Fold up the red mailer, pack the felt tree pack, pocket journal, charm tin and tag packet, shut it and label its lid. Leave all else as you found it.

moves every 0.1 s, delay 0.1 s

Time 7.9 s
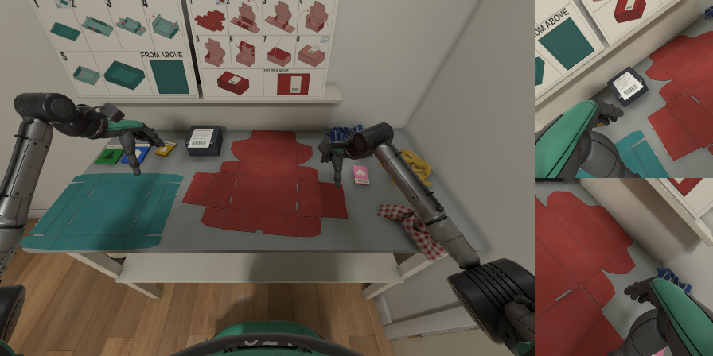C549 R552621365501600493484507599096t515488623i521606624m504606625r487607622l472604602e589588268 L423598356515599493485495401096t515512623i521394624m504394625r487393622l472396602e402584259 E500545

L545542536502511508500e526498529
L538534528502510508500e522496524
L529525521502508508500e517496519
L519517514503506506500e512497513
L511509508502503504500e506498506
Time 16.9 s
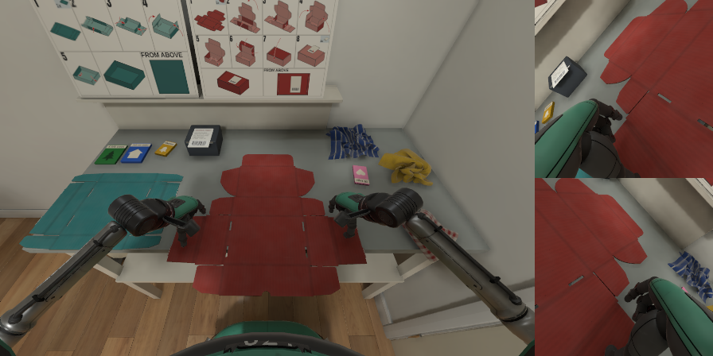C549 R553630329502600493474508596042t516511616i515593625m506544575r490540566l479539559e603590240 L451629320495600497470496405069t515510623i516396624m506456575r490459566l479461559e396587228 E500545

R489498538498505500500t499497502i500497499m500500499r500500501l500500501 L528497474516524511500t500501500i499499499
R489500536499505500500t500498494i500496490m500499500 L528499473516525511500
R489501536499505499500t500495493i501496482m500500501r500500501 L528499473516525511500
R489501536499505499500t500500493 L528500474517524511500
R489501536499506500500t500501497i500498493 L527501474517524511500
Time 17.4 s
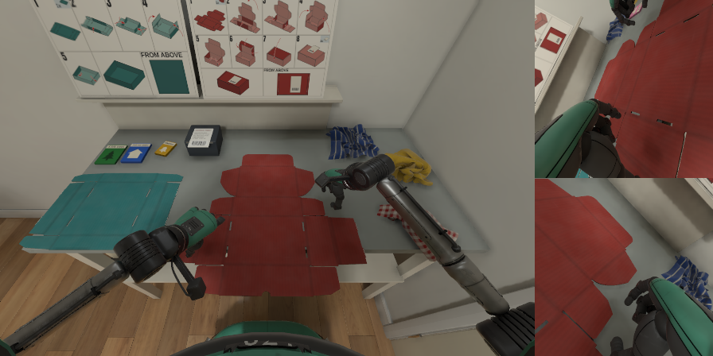C549 R548629346502599489482511598032t516515610i515581616m506543574r490540567l478539560e593593255 L463628309483595527436510424072t515512623i515395623m506456575r490459566l479461559e392583222 E500545

R490501535499506500500t500509497i500494500m500500499r500500498l501500499 L527501473516525511500
R490501535499505499500t500500499i500501500r500500499 L526501473516525511500
R490501535499505499500t500499500i500501499m500500501 L526501474516524510500
R490501536499505500500t500496500m500500501r500500501 L526501474516524510500
R490502535499505500500 L525502474516524511500
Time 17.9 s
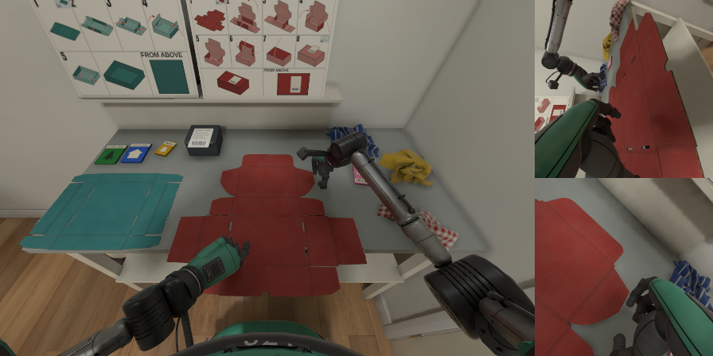C549 R542630366501599484492516598029t516516607i516578608m506544574r490540565l479539559e577589275 L478627296486576564407511466071t515512623i515395623m506456575r490459566l479461559e390579215 E500545

R491505535499505499500 L524505475516524511500
R492510530499505499500 L520511479514521509500
R495518519 L512521487508513505500
R498522507 L505528494503506502500
R501516501501501500500 L501527498
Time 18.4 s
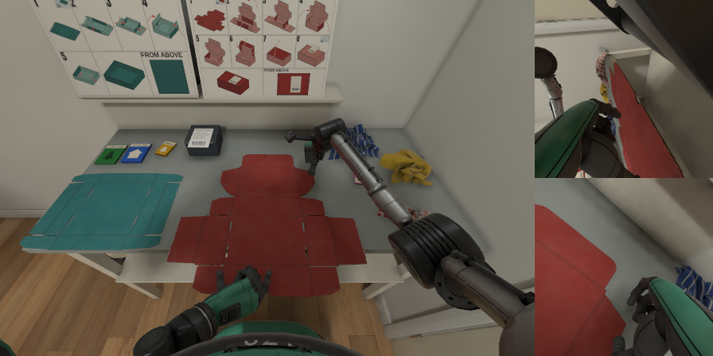C549 R538636380500598481499519598030t516516607i516579608m506544575r490540566l479539559e566583285 L489633287500558582400500500071t515512623i515395623m506456575r490459566l479461559e393580212 E500545

R501506498500501500500 L500520500
R500500491498500500500 L500510500
R500499484496500500500
R500500480494500500500 Li501500500
R501500483494500500500 Li502500500
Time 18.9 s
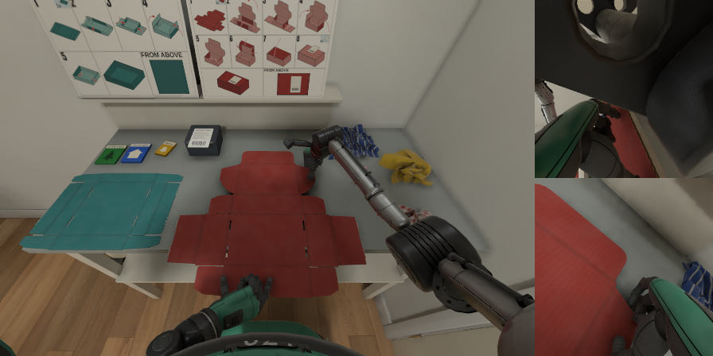C549 R538638376500598478500522598031t516516607i516579608m506544575r490540566l479539559e568585282 L489640287501557582400500501072t515512623i514395623m506456575r490459566l479461559e394582210 E500545

R500500490
Ri500498499
R499499499 Li501501501
Li501503501
Li501505502
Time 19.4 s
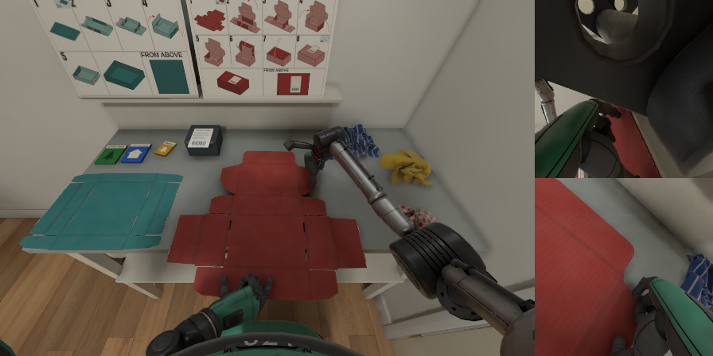C549 R538638372500597474500526597031t516516607i516579608m506544575r490540566l479539559e568586282 L489640287501558582400500501072t515512623i515394623m506456575r490459566l479461559e394582210 E500545

Li501506502
Ri500498499 Li501507502
Li501507502
Li501506502
Li501505501
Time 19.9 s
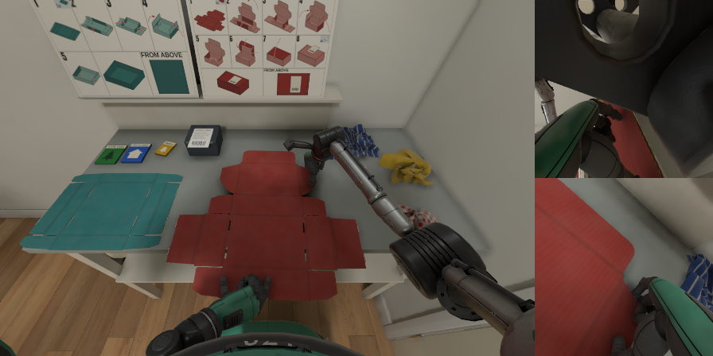C549 R538638372500597474500526597030t516516607i516578607m506543574r490540566l479539559e568586282 L489639287501557582400500501069t515512623i515400625m506456575r490459566l479461559e394582211 E500545

L500492506i501505501
L502479515
Ri500498500 L504476528i500501500
L504485540i499492498
R500500500i500499500 L504495547500499500500i499490498
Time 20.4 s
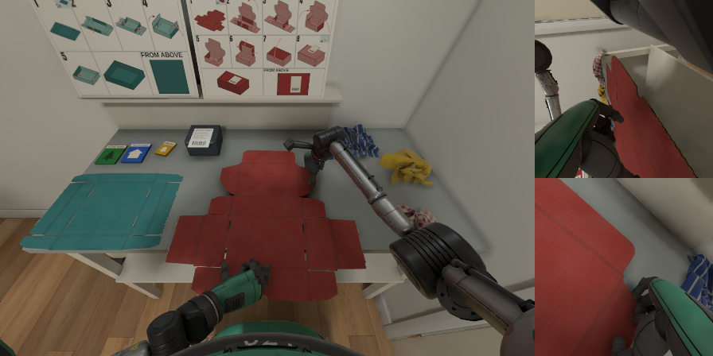C549 R538638372500597474500526597030t516516607i516578607m506543574r490540566l479539559e568586282 L490632297500558582400500501067t515512623i516403626m506456575r490459566l479461559e392583222 E500545

L504499549
L503506539i500497499
L502515522
L501516507
Li500499500
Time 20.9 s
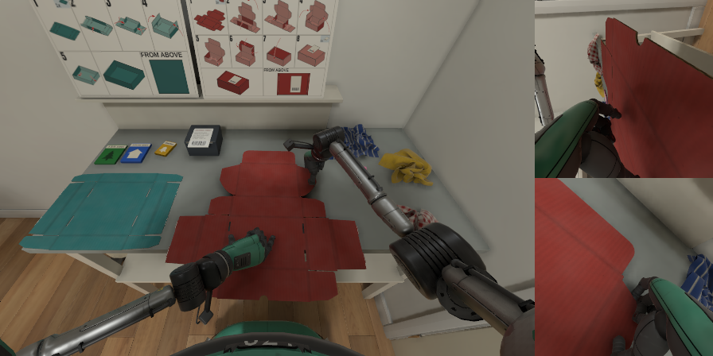C549 R538638372500597474500526597030t516516607i516577607m506543574r490540566l479539559e568586281 L491636313500558582400500500071t515512623i515395624m506456575r490459566l479461559e396587233 E500545

Ri500501500
Rm500500499
hold
L500502500
hold
L500503500
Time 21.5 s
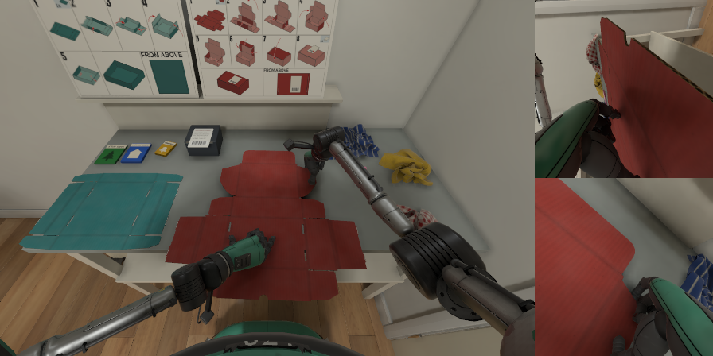C549 R538638372500597474500526597030t516516607i516578608m506544574r490540566l479539559e568586282 L491637313500557582400500500071t515512623i514395624m506456575r490459566l479461559e397588233 E500545

L500503500i502499500
Rm500500501
Lt502500500
Ri500500499 Li503499500
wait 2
L500503500t502500500i503499500
L500504500t503500500i504499500
hold
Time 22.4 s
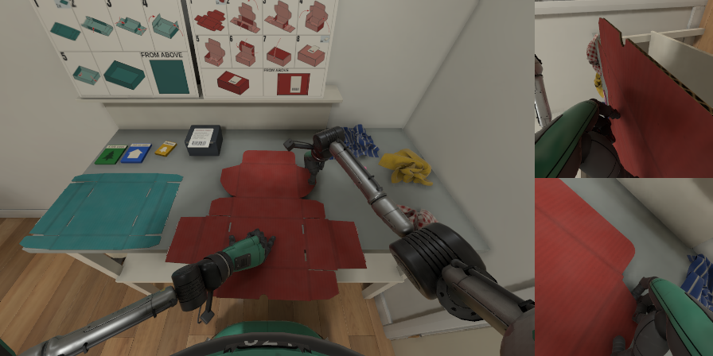C549 R538638372500597474500526597030t516516607i516579607m506544574r490540566l479539559e568586282 L491638313501557582400501500072t514513623i514395624m506456575r490459566l479461559e397588233 E500545

Ri500499500
L499505499t503499500
Lt503498500
Lt504496501i505498500
Lt506496501
L500504500t508496501i506498500
L500504500t506497501
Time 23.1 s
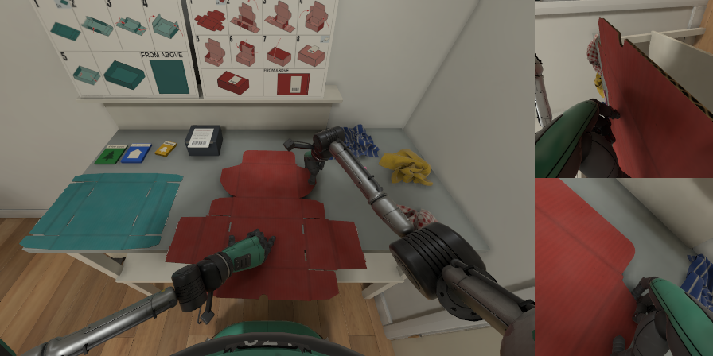C549 R538638372500597474500526597030t516516607i516578608m506544574r490540566l479539559e568586282 L491638313501557582400501500071t514511622i514394623m506456575r490459566l479461559e397588233 E500545

Li506499500
hold
Lt506497500i506499500
R500499500 L500504499
R500489502
R500475503 Lt506498501
R500458497
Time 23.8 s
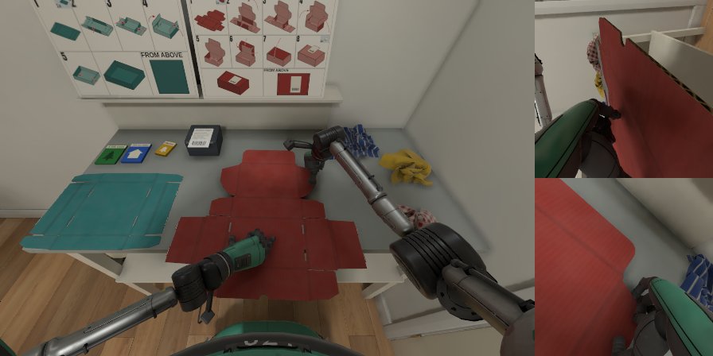C549 R538635372500597474500526597030t516516607i516578608m506544575r490540566l479539559e569585282 L491637313501557582400501500069t515510622i515395624m506456575r490459566l479461559e397588233 E500545

R501448486
R501446474e518500493
R500450464e519503490 Li505496499
R500457456i500499499 L499506500i506496499
R500464451498500500500 L499505500t507499500
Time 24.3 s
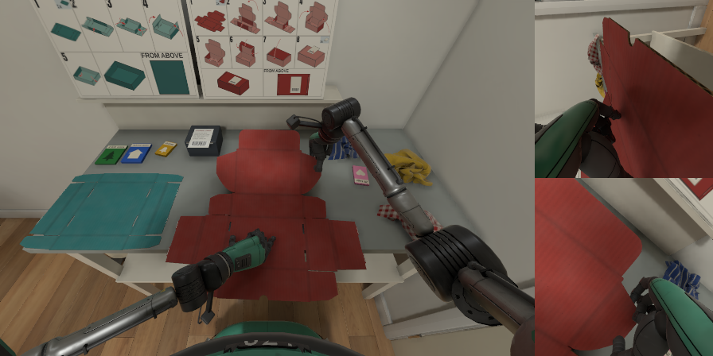C549 R538612363500597475500525597031t516516607i516580608m506544575r490540566l479539559e575585280 L492637313501557582400501500069t515510623i515396624m506456575r490459566l479461559e397588233 E500545

R501470446497500500500i500498499
R501476443495500500500 L499504500t506499500
R500484441493500500500i500497500e522501483 Lt505498500i504497499
R500492439491500500500e535491485 Lt504498500
R501502438490500500500e544484484 Lt504499501
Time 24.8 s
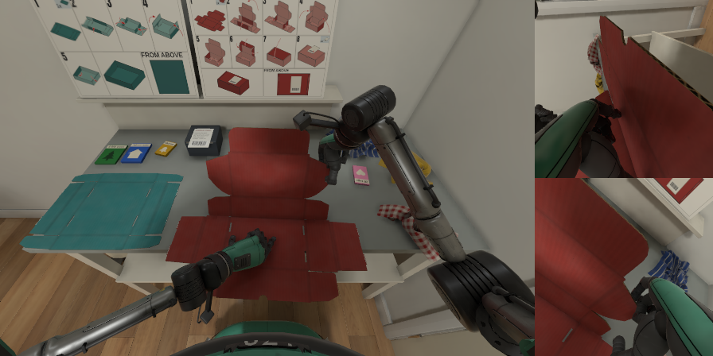C549 R538596333500596471500529596031t516516607i516580607m506543574r490540566l479539559e588587270 L491637313501557582400501501069t516509622i517394624m506456575r490459566l479461559e397588233 E500545

R501511438490499500500e545481482 Li503498500
R500518443490499500500e541479480 Lt503499501
R500522449490500501500e536477481 Lt503498500i502498499
R500524457491500501500i500499501e531477483 Lt503499500
R500524465493500500500i500500501e522483486 Li502499500
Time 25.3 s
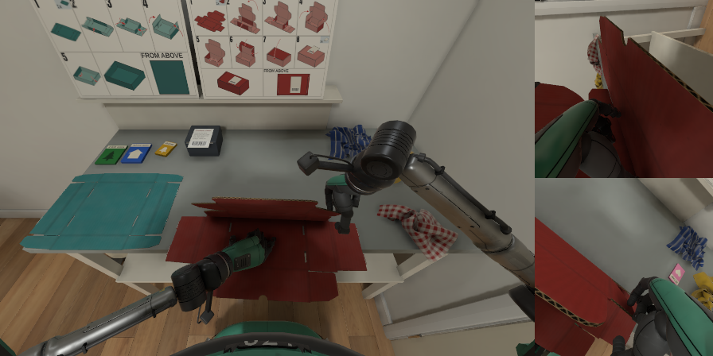C549 R538602303500591458500542591029t516516607i516577607m506544575r490540566l479539559e609577260 L491637313501557582400501500069t515509623i516393623m506456575r490459566l479461559e397588233 E500545

R501504496498500500500e508489502 Lt504500500
R501480532503500500500e498486523 Li503500501
R500471559507500501500i500501500e490487534 L500504500
R500476567509500500500e485491532 Li503500500
R500489568509500500500e482497527 L499505500
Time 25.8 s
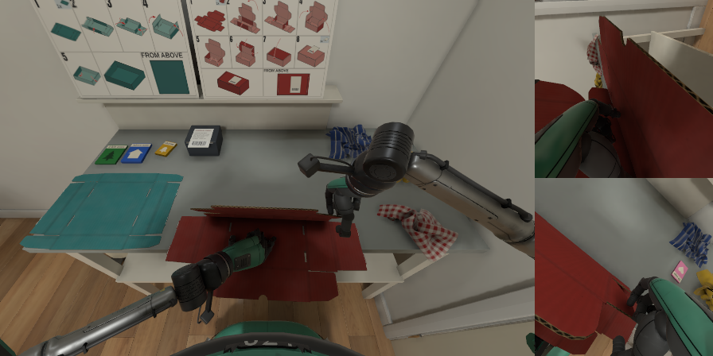C549 R538598313500592461500539592030t516516607i516577608m506544574r490540566l479539559e607570270 L491637313501557582400501501069t515509622i515393623m506456575r490459566l479461559e397588233 E500545

R501499569509500500500e481498524 Li503501501
R504512566507500500500e483500518
R509521561506500500500
R521526545 Li503502501
R534529526503500500500e507506488
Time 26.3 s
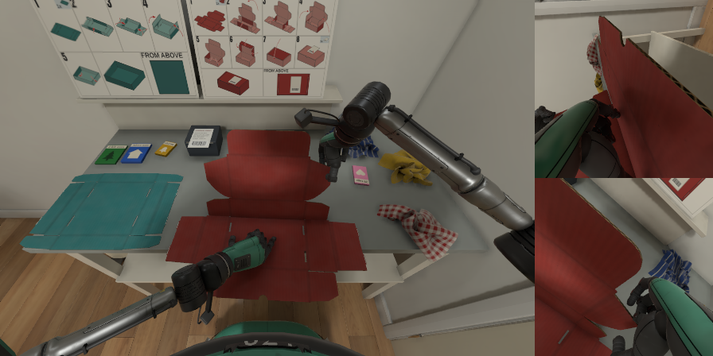C549 R540601347500596472499528596030t516516607i516578608m506543573r490540566l479539559e599570279 L491638313501557582400501500069t514509622i515393623m506456575r490459566l479461559e397588233 E500545

R542527504503501500500
R545526486504501500500
R541529475508500500500 Li504503501
R534532471511500500500
R520523478508500500500
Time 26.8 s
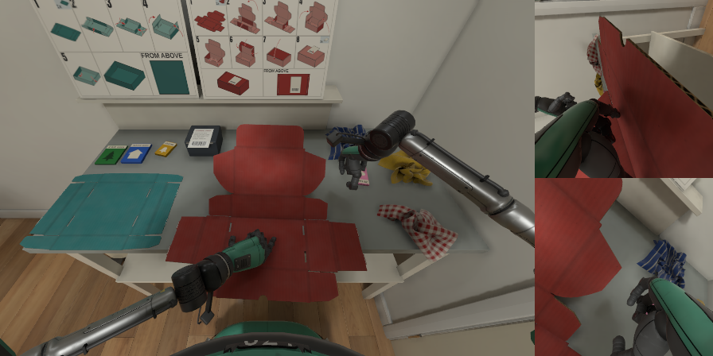C549 R559614346500598478500522598030t516516607i516578608m506544575r490540566l479539559e610571265 L491638313501557582400501501069t514509622i515393623m506456575r490459566l479461559e397588233 E500545

R508510490
L499504501
R499500501500500500500 Li504504501
L499505501i504506502
Li504507503
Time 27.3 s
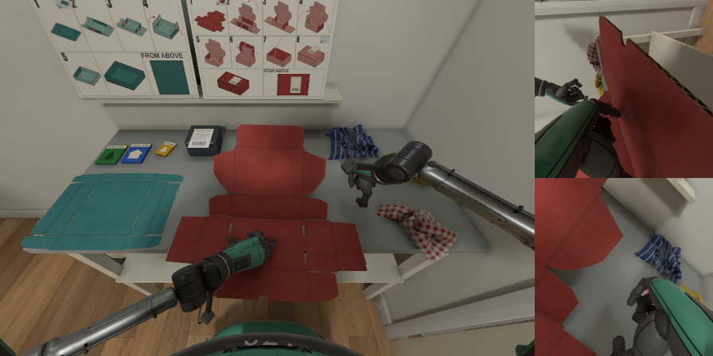C549 R564620340500599486500514599030t516516607i516578608m506544575r490540566l479539559e617568255 L492638313501557582400501501069t514509622i515393623m506456575r490459566l479461559e397588233 E500545

Li504509503
Li504511503
Li504512503
Li504513504
Li504513504
hold
